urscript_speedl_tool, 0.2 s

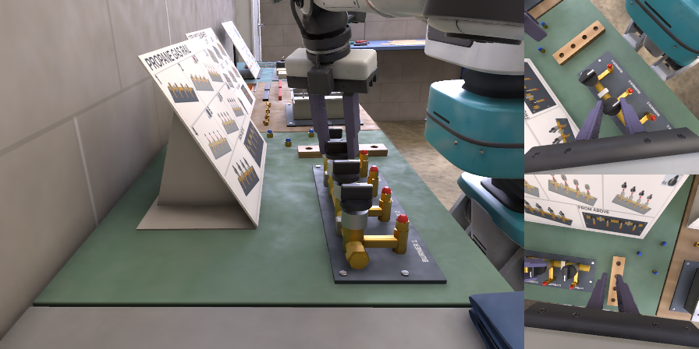R 111 169 873, 0 100 0, 4 0 100, 21. L 123 220 662, 17 95 25, 84 0 -55, 40. Base. Camera 316, -1 37 93, 100 3 0

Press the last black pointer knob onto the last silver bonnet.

speedl(in_tool([0.000, 0.000, 0.000, 0.00, 0.00, 0.00]), a=5) # right
rq_move(212) # right
speedl(in_tool([-0.005, -0.001, 0.021, -0.01, 0.00, 0.04]), a=5) # left
rq_move(196) # left
set_base([0.000, 0.000, 0.00])
